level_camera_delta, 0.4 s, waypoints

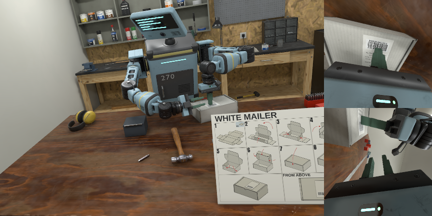R 144 489 1248, 97 -1 25, -11 -91 40, 24. L 202 544 1347, -1 100 0, -97 -1 -24, 0. Base. Camera 633, -6 37 93, 99 15 0

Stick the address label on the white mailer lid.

R437483481500500500562 L503491488500500500501 B500500500
